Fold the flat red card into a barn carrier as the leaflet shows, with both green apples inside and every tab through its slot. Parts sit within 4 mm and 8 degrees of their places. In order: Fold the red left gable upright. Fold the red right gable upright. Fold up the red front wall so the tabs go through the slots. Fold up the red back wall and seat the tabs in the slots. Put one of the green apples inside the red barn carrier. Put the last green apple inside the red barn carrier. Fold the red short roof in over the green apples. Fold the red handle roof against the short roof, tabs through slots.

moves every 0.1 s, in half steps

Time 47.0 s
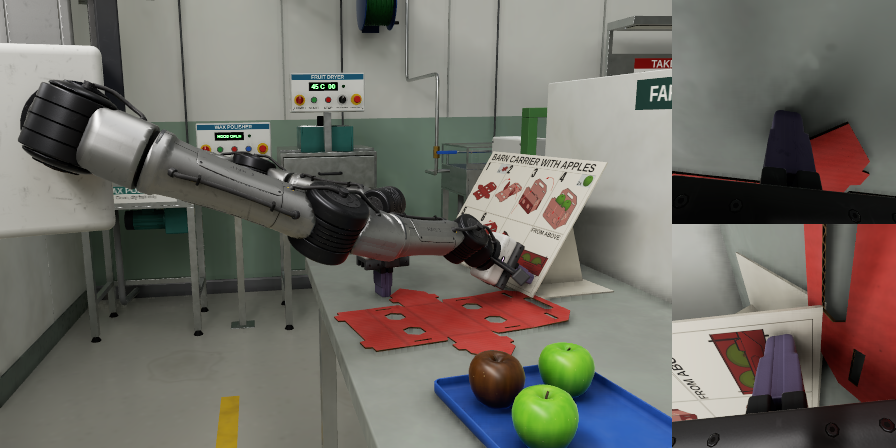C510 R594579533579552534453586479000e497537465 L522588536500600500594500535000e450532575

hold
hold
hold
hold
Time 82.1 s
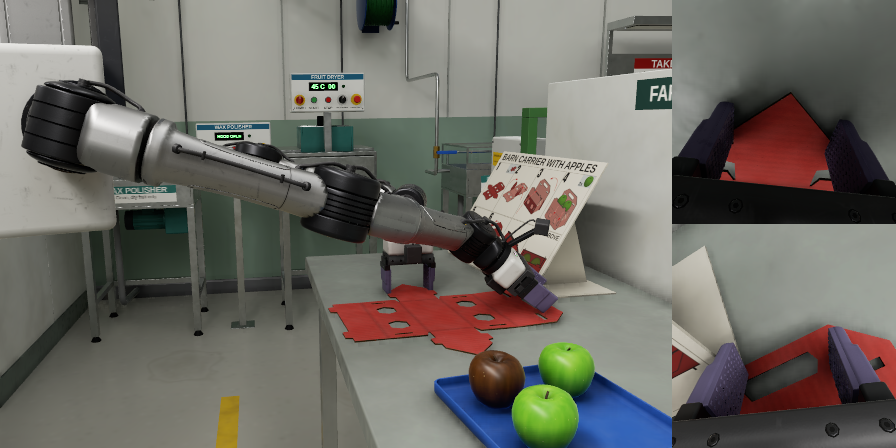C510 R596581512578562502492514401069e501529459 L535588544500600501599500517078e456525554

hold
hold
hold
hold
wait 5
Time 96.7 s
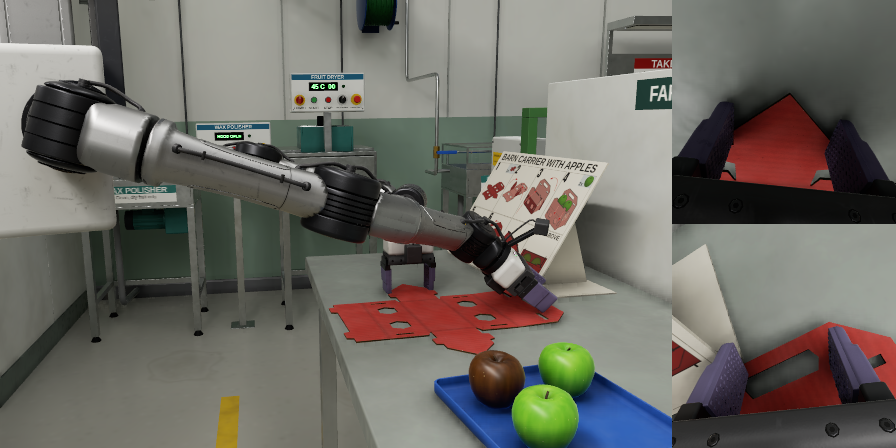C510 R596581513578562503492514401069e501529459 L536588543500600501599500516078e456525554

R490482490504504505500
R480464480506508508490e514474450
R467448468511514511500e519464427
R453448463515520519500e513470423
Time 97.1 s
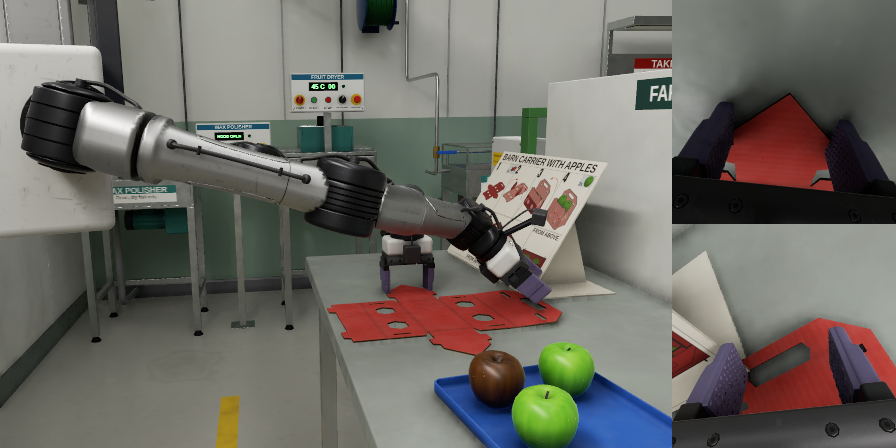C510 R591575509575566501486518403070e504525449 L535588543500600500599500515078e456525554

R446466474516522523500e505482442
R444486491516524523500e501490466
R444498501516524523500
R446502502516526523500
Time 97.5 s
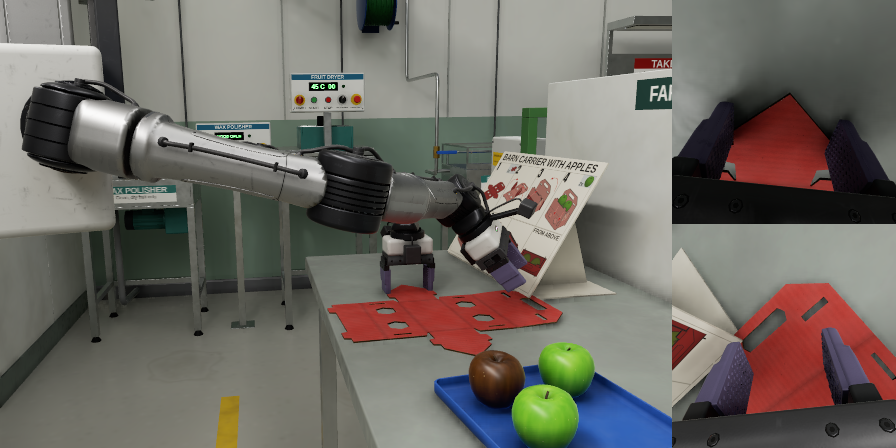C510 R581570505565576498469524408060e504522440 L535588543500600500599500515078e456525554

R447504501517526525500 L498500501
R447506504517524525500 L496500501
R447506504516524523500 L490500500
R445504505516524523500 L484502500
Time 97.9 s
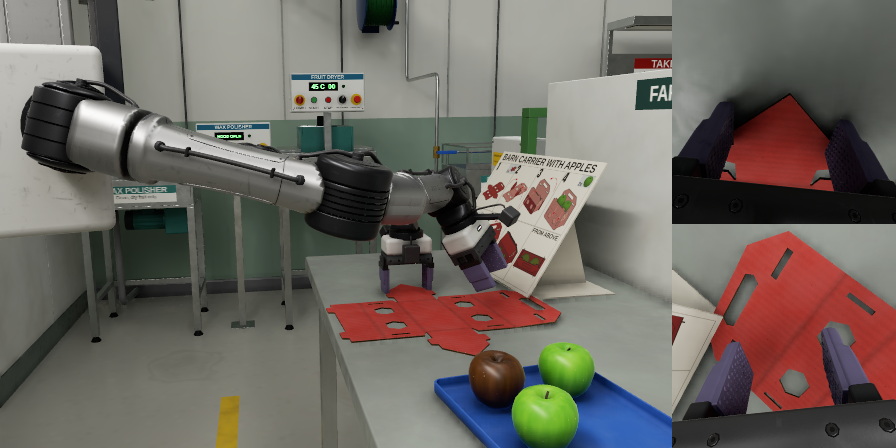C510 R568571506548587498447528420060e504524437 L534588543500600501599500515078e455526558

R445504505517524525500 L480502500
R447504504515524526500 L478502502
R447504504514524524500 L478500502e489506544
R448502505516524523500 L477500500e489504541
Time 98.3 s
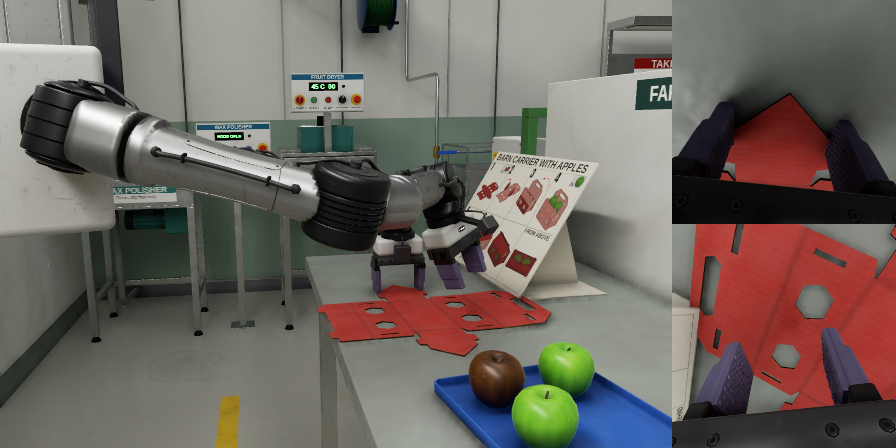C510 R557572507532595501429525434060e503526434 L530588543500600500599500515078e453529568

R447504504516524523500 L478500502
R447504504516524523500 L479500499
R445502505516524523500 L479500499
R447504506516524523500 L477502500
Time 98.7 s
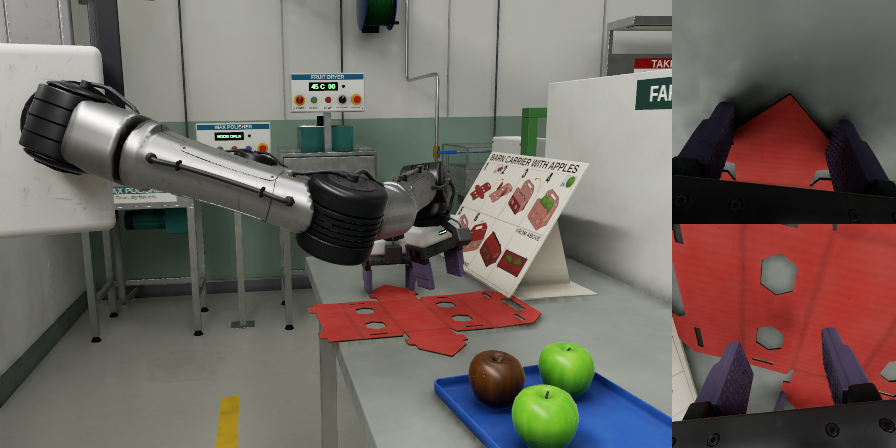C510 R547572507519598507416520449060e501530430 L526588543500600500599500515078e451530575

R446504509516524523500 L477502500
R444508513517524525500 L478502502
R440518521516524523500 L480500500
R441526529515522522500 L483500501
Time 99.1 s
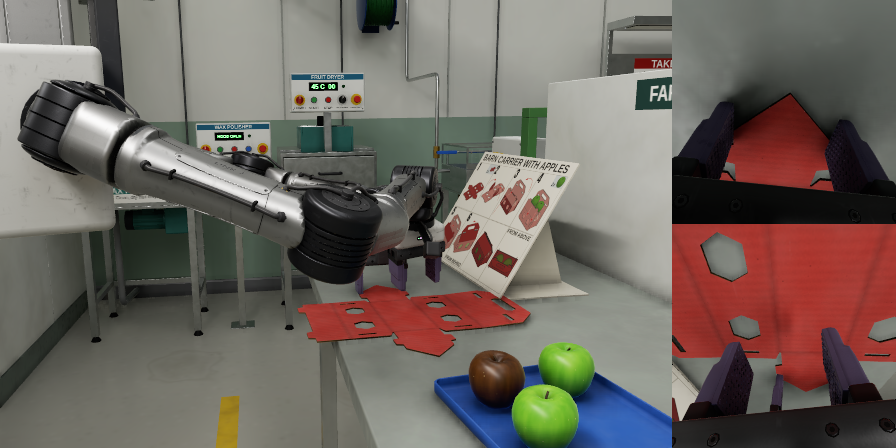C510 R533574510502598519405508470060e499535427 L521588543500600500599500515078e448532581

R449526530512518519500 L488500501
R464522526510512513500 L493500501
R481514515505506506500 L497500500
hold
